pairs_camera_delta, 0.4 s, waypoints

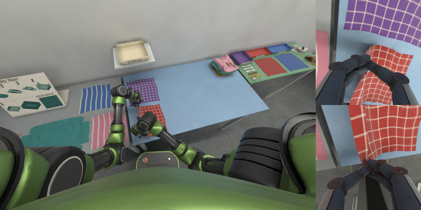R -102 198 758, 8 46 89, 98 -22 2, 0, tips 0 -4 142, 12 5 145, -12 6 145. L -158 -10 874, 3 42 91, 93 -35 13, 0, tips 0 2 141, 12 -4 144, -12 -6 144. Base. Camera 1634, 0 -48 -88

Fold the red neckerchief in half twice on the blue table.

R: position x=+12 y=+2 z=+8 rotation rx=-1.0 ry=-3.6 rz=+1.9 thumb thumb_x=+0 thumb_y=+12 thumb_z=-6 index index_x=+0 index_y=-10 index_z=-4 middle middle_x=+0 middle_y=-10 middle_z=-5 | L: position x=+10 y=-1 z=+7 rotation rx=-0.9 ry=-3.4 rz=+2.5 thumb thumb_x=+0 thumb_y=-6 thumb_z=-3 index index_x=+0 index_y=+5 index_z=-2 middle middle_x=+0 middle_y=+6 middle_z=-3 | base forward=+0 left=-1 turn_left=+0.0
